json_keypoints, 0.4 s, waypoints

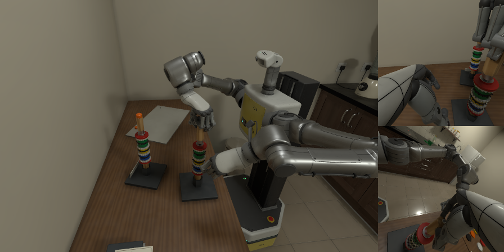R 498 250 324, 0 1 -100, -61 80 1, 14, tips 16 29 122, 18 72 124, 6 47 80, -11 43 71. L 479 373 230, 8 -49 -87, -99 -16 0, 32, tips 14 -17 123, 16 -84 124, 7 -47 80, -11 -43 71. Base. Camera 690 834 710, -21 -83 -52, -97 23 2
{"right": {"points": [497.4, 249.1, 444.2, 508.2, 236.6, 324.1, 487.5, 263.8, 324.3], "thumb": [16.2, 29.3, 122.3], "index": [17.8, 72.3, 123.7], "middle": [6.3, 46.9, 80.1], "ring": [-10.6, 43.3, 71.0]}, "left": {"points": [470.0, 431.4, 333.9, 454.0, 368.4, 229.8, 504.9, 376.6, 229.8], "thumb": [14.2, -17.4, 122.9], "index": [16.1, -83.5, 124.4], "middle": [6.8, -46.9, 79.7], "ring": [-10.7, -43.4, 70.9]}, "base": [0.0, 0.0, 0.000]}

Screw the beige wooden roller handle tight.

{"right": {"points": [496.3, 250.0, 443.7, 503.7, 243.3, 323.7, 489.3, 257.2, 323.7], "thumb": [17.0, 37.0, 120.3], "index": [18.8, 64.5, 121.1], "middle": [6.4, 46.9, 79.0], "ring": [-10.7, 43.3, 69.7]}, "left": {"points": [469.4, 431.2, 334.3, 453.5, 368.1, 230.3, 504.3, 376.3, 230.3], "thumb": [14.2, -16.7, 123.1], "index": [16.1, -84.0, 123.7], "middle": [6.8, -46.7, 79.3], "ring": [-10.7, -43.0, 70.7]}, "base": [0.1, 0.0, 0.000]}
